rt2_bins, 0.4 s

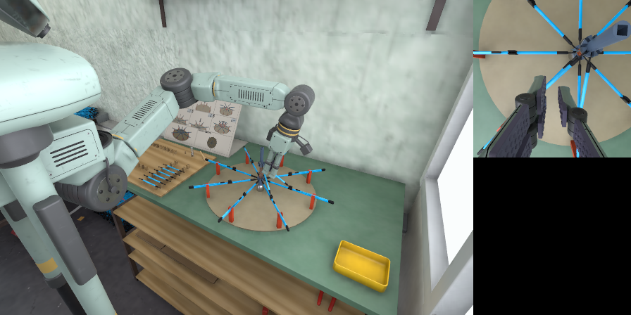R 635 -265 141, 0 26 -97, 100 0 0, 14. Base. Camera 25 -530 562, 73 48 -50, 54 -84 -1

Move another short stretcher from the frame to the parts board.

0 158 121 117 130 129 128 225 128 128 128
